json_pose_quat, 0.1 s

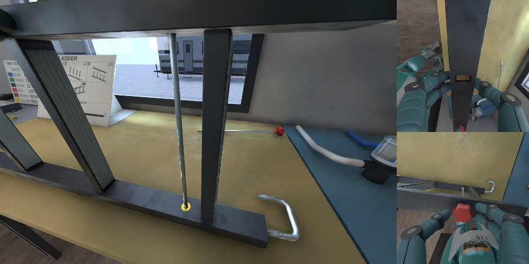R 342 -18 336, -1 0 -100, -23 -97 0, 45, tips 0 -32 145, 12 31 146, -12 31 147. L 413 136 304, 0 -27 -96, 90 -41 12, 36, tips 0 26 145, 12 -28 146, -12 -27 146. Base. Head -10 30. Camera 197 -16 268, 85 -15 -50, -17 -98 0
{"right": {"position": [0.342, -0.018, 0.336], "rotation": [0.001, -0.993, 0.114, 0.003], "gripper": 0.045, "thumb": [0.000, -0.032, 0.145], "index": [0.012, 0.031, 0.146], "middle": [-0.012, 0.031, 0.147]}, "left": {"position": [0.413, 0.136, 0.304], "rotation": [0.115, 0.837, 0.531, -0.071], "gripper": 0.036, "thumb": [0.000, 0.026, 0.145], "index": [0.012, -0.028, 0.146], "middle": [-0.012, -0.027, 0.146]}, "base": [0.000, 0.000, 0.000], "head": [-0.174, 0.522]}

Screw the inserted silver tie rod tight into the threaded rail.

{"right": {"gripper": 0.046}, "left": {"position": [0.413, 0.137, 0.306], "rotation": [0.117, 0.836, 0.531, -0.070], "gripper": 0.021, "thumb": [0.000, -0.007, 0.129], "index": [0.012, 0.000, 0.136], "middle": [-0.012, 0.000, 0.136]}}
